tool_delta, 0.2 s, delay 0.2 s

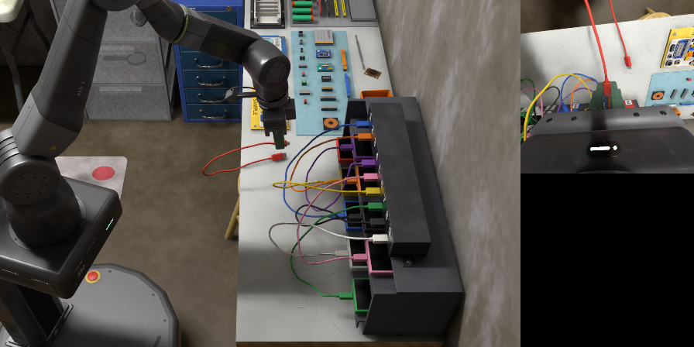R 44 1028 975, 13 99 -1, 1 1 100, 12. Camera 1158, 0 76 65, 100 0 0

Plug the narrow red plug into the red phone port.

R432537562500499500488
